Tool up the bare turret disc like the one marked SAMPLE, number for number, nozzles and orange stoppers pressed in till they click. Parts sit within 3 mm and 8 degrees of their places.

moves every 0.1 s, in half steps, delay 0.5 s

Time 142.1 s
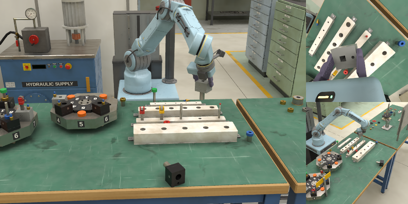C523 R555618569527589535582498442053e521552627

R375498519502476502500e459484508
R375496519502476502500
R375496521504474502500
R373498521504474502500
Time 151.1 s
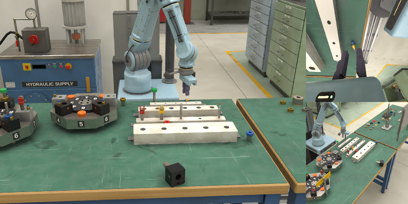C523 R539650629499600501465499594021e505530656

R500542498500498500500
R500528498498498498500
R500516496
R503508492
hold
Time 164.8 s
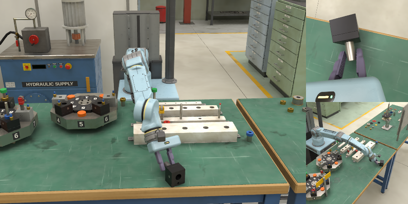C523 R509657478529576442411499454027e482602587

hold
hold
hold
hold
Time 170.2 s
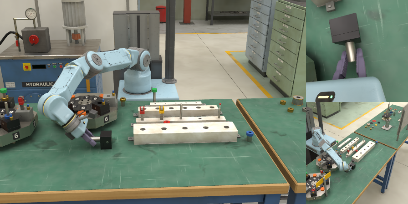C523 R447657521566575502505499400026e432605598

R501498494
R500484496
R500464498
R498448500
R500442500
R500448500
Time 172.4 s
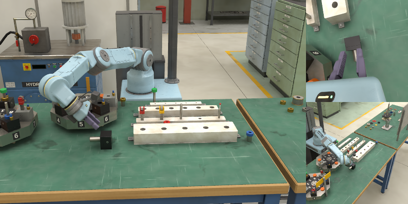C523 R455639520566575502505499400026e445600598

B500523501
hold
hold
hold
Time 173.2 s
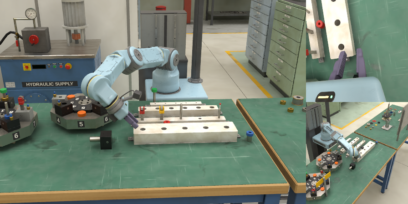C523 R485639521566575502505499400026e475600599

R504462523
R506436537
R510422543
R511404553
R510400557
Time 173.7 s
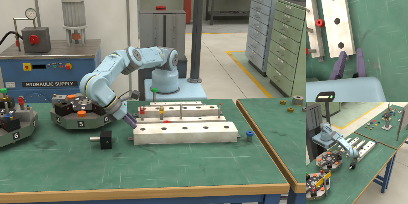C523 R484639522566575502505499400026e473598600

R512396560
R512398558e502426559
R511404553
R507418547
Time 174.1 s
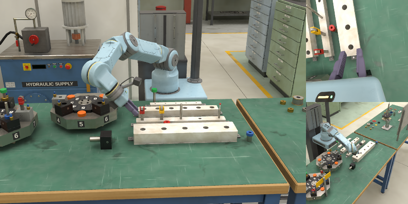C523 R486624530566575502505498400026e469578611

R508436535
R505454525
R503472514
R503480510
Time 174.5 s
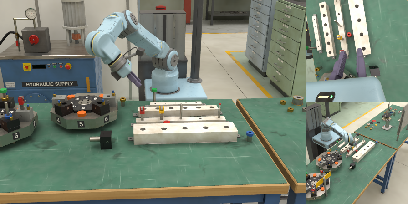C523 R488601543566575502505498400026e470561624

R501490506
hold
R500500500
hold
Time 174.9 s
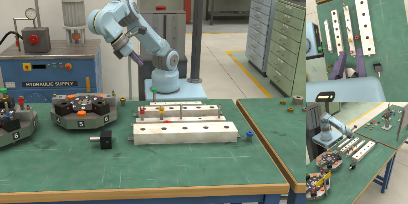C523 R490589549566575502505498400026e472555629

hold
hold
hold
R498504498500500502500
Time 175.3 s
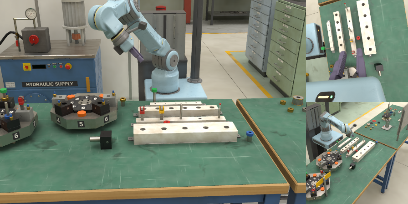C523 R490587551566575502505498400026e472554630

R497510494501500506500
R495516491501502510500
R491522489501502514500
R487526487502502516500e520500486
R486530482502502520500e528500481
R484532482502502524500e530500481
R480530484501502528500e532500481
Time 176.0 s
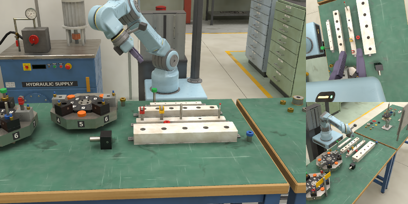C523 R490588550565576502505499400026e473554629

R476528481501502532500e536498482
R474524483500502534500e538498480
R472518483500502536500e542500480
R472512483500500536500e544500482
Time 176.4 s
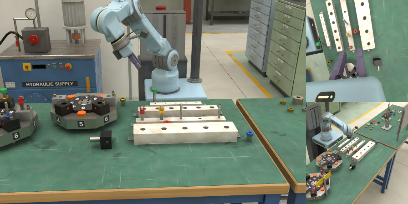C523 R487593547555584502504501400026e477554626

R471504485498500538500e544496482
R471496485498498538500e546498487
R473488485498498538500e546498487
R475482485498498538500e543498488
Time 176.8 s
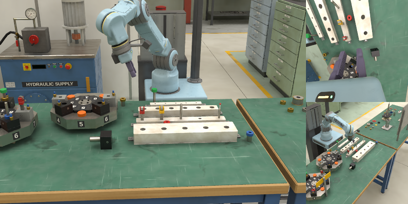C523 R482600543534594503502502400026e484554622

R477476488496498536500e541498492
R481472490497496532500e539498494
R485470492499496530500e537496496
R489470493497498526500e532496497
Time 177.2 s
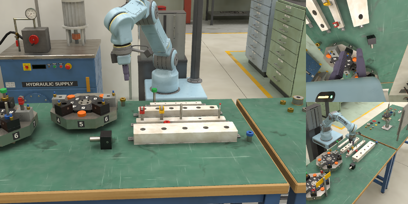C523 R476601540506600502502502400026e494554618

R490472495498498522500e526498499
R492476497498498518500e522500500
R496482498499500514500e516498500
R496488498499500508500e510500499
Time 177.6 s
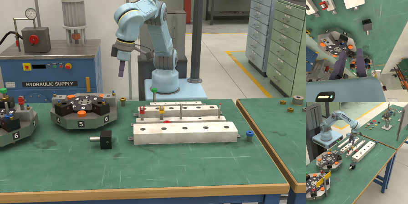C523 R470595537477597500504501400026e504554616

R498494498500500504500e504500500
Re502500500
hold
hold
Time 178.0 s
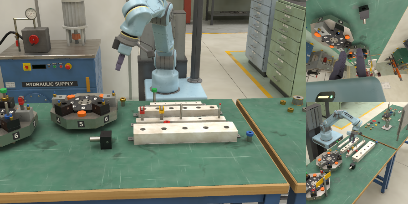C523 R469590536464593498506500400026e508553615

R500504498500500500530
R499520494
R495540487
R492566479
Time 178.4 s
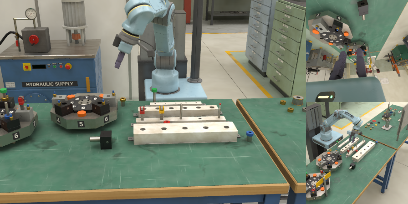C523 R468588535460591498505500400026e510553615

R491586471
R490602465
R488608463
R486612462500498500500
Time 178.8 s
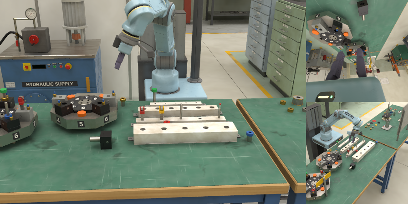C523 R468591535460591498506500400044e510554614

R488612463
R490604465
R491588469
R492568477
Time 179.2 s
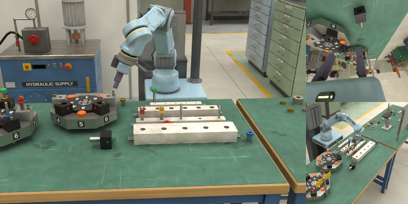C523 R467608529460592498505500400056e509560609

R496548483
R497530490
R497522494
hold
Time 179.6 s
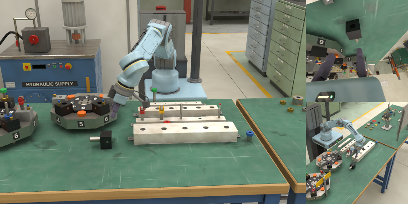C523 R464635520460592498506500400056e506576599

R500502498
hold
R500500500
hold
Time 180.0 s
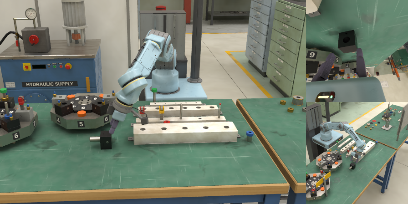C523 R462644517460592498506500400056e504583596

hold
hold
R508494501499500508500
R514490501498500516500
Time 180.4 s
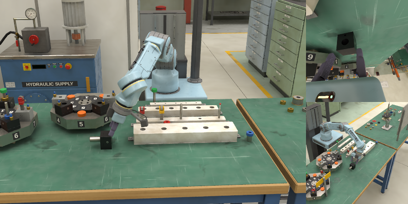C523 R462645517460592498506500400056e504583596

R518496502498500518500
R514510501500500516500
R512516501501500512500
R506514501499500508500
R502508500
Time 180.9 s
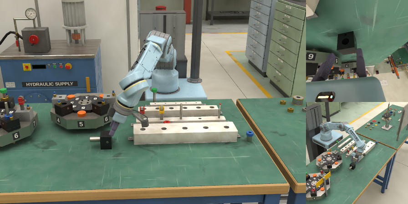C523 R464644517455589497506500400056e508581596

hold
hold
hold
hold
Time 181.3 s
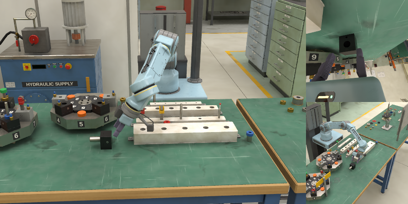C523 R466647517446584497506500400056e514581595

R490518499
R478536500
R474544499
R476538500
R480532498
R484524498
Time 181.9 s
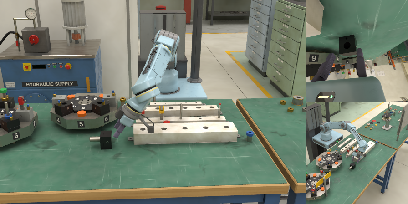C523 R466648517446584496506500400056e513582595

R492514503
R495506508
hold
hold
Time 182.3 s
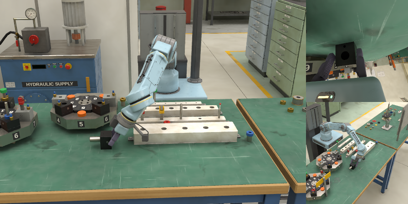C523 R461656517446584497506500400056e511586594

hold
R500500500500500500478
hold
hold
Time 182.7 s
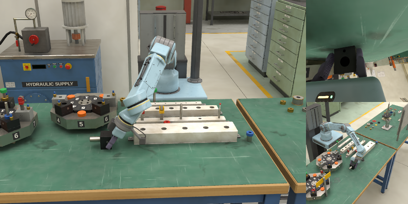C523 R459659518446584496506500400056e509588593

hold
hold
hold
hold
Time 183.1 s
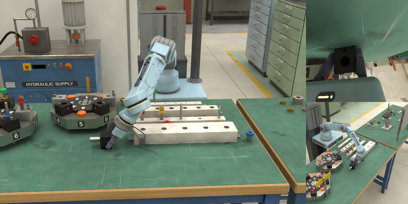C523 R459659518446584497506500400050e509587593

hold
R500482502
R497460506504498498500
R491432527516492498500
R487414551529484495500e481442528
R480412576543476490500
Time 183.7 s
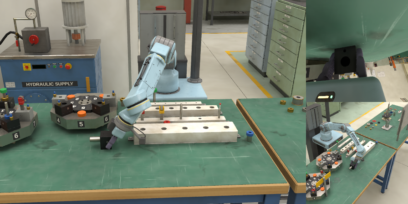C523 R459659518446584497506500400048e509587593

R472416594552470487500
R471422602554468481500
R473422606557468478500
R471430610557466474500
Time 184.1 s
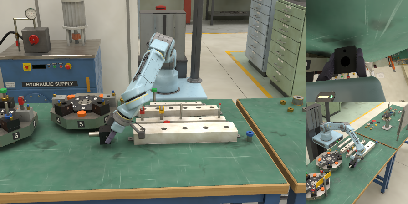C523 R458652520448585499509505401048e508583595

R470446612558464468500
R468464615558464462500
R468478617557466458500
R468486619553466453500
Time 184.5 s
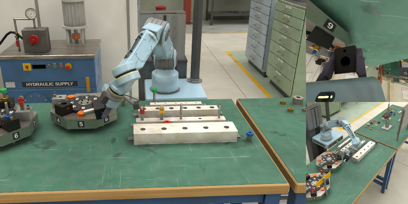C523 R452633542457587523535540415048e502566606

R468486619551468451500
R468486619548470447500
R468486615544472442500
R471488610540478444500
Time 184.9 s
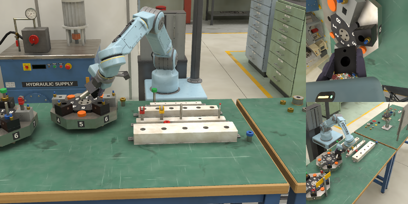C523 R445623567470582549568554450048e495559613

R474492596534482447500
R481506566522488462500
R488520537512494479500
R494524516507496491500
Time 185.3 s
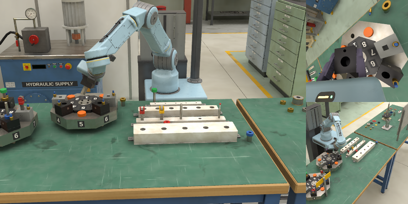C523 R439621589484570569591537483048e490556618

R498518504e488506499
R500508500
hold
hold
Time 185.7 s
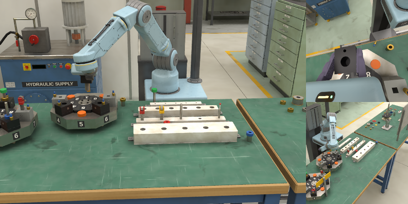C523 R434621610498556583600502501048e484555621

hold
hold
R500498500500500504500
R498502500499498508500
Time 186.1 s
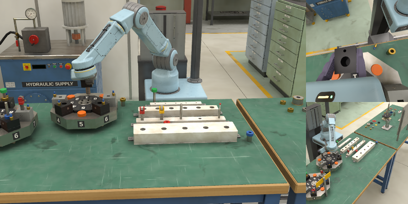C523 R433626612499553585600497503048e481557621

R498504500
R500506498500498504500
R500508498
R502508500
R500508500
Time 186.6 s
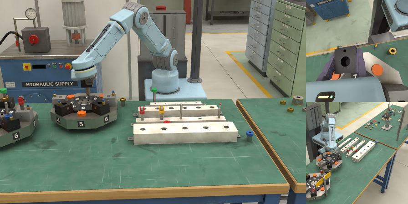C523 R433626612497553585600499504048e481557621

R500508500
R500510500
R498496500
R498486500
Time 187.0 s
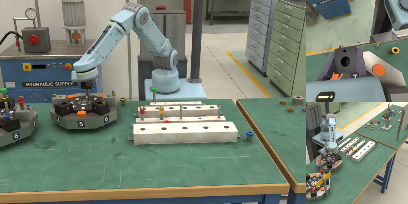C523 R433628611496553584600500505048e481557620

hold
hold
hold
hold
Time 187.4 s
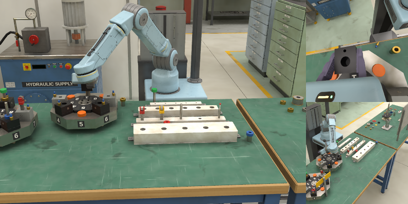C523 R433630611496553584600500505048e481558620

R498500502
R498502502
hold
R498498500
hold
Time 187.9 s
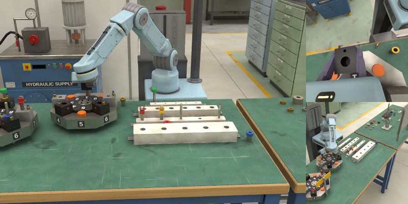C523 R433629611496554584600500505048e481557620

hold
hold
R498490502
R498484502
R498486500
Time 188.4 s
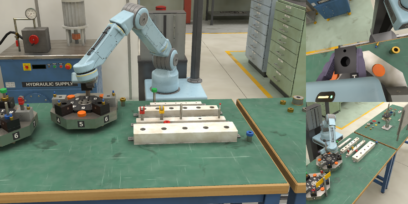C523 R433630611497554584600499504048e481558620

R500492500
hold
hold
hold
hold
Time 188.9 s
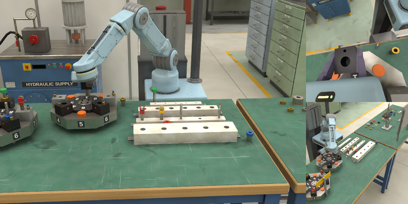C523 R432628612496554584600500504048e481557620

R500494498
R502494498
R502494498502500502500
hold
R500502500
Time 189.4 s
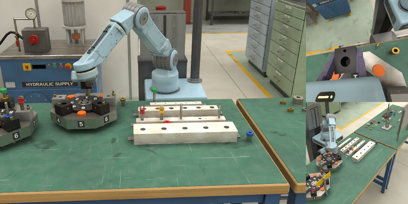C523 R432628612496553584600500505048e481557620

R500506500
R500508500
R500508500
R500510500
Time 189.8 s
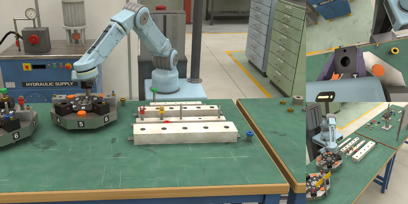C523 R433627611496553585600500504048e482557620

R500498498500500502500
R500490500500500502500
R500490502500500502500
R498496500
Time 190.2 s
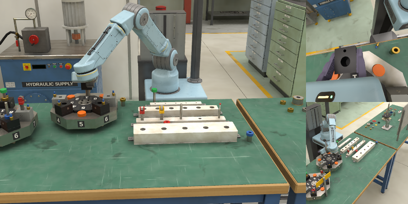C523 R433629611496553585600501505048e481557620

hold
hold
hold
R500500500
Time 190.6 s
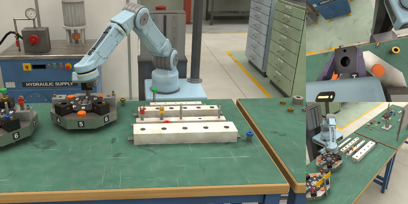C523 R433629611496553584600501505048e482557620

R500502500
hold
hold
hold
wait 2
